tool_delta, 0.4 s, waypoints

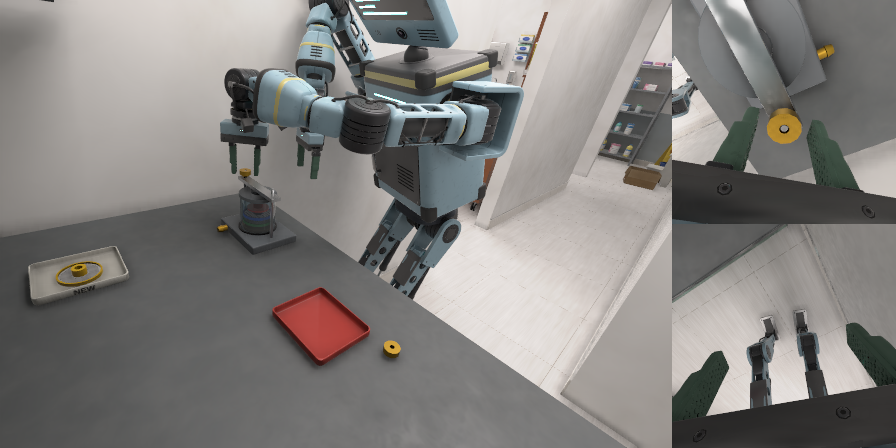R -54 343 1028, 0 100 0, -43 0 91, 110. L -204 302 842, 0 100 -1, -100 0 -6, 46. Base. Camera 461, 5 46 89, 99 -12 0

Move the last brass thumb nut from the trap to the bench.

R500500500 L500501501500499609500
